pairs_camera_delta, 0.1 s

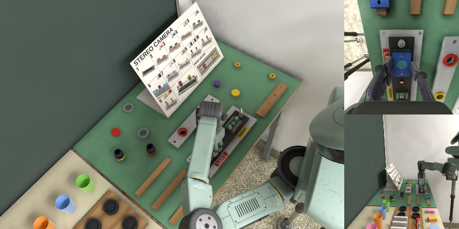R 150 122 1238, 11 53 84, -75 -51 42, 43. Base. Camera 2007, -11 -53 -84

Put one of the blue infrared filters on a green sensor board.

position x=-1 y=+1 z=+0 grip=+15 | base forward=+0 left=+0 turn_left=+0.0
